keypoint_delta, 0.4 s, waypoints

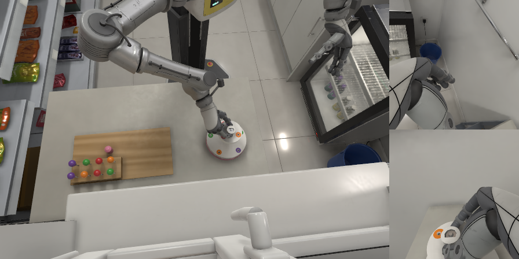R 160 806 310, 70 71 -8, -10 -1 -100, 15, tips 15 29 134, 16 72 135, 7 49 68, -11 47 60. L 464 610 469, -35 66 -67, -90 -44 4, 104, tips 9 10 133, 25 -112 135, 6 -113 135, -11 -113 131. Base. Camera 950, 2 93 36, 100 -2 0

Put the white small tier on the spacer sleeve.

R500518500498500484501500514t499518495i503483495m500500500r500499500 L500500500 B500500500
